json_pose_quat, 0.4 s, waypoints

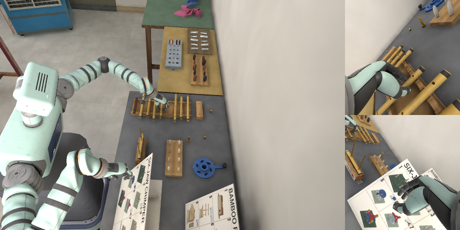R 448 -202 238, 0 0 -100, 98 19 0, 19, tips 12 24 104, 18 55 105, 3 56 105. L 605 302 28, 0 0 -100, -100 7 0, 12, tips 13 -27 104, 18 -51 105, 4 -51 105. Base. Camera 594 -561 1063, 6 62 -78, 100 -3 5
{"right": {"position": [0.448, -0.202, 0.238], "rotation": [0.001, 0.637, 0.771, -0.001], "gripper": 0.019, "thumb": [0.012, 0.024, 0.104], "index": [0.018, 0.055, 0.105], "middle": [0.003, 0.056, 0.105]}, "left": {"position": [0.605, 0.302, 0.028], "rotation": [0.000, -0.681, 0.732, 0.003], "gripper": 0.012, "thumb": [0.013, -0.027, 0.104], "index": [0.018, -0.051, 0.105], "middle": [0.004, -0.051, 0.105]}, "base": [0.000, 0.000, 0.000]}

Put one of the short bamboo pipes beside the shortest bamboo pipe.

{"right": {"middle": [0.003, 0.055, 0.105]}, "left": {"position": [0.605, 0.302, 0.039], "gripper": 0.000, "thumb": [0.016, -0.052, 0.093], "index": [0.017, -0.035, 0.098], "middle": [0.004, -0.042, 0.101]}}
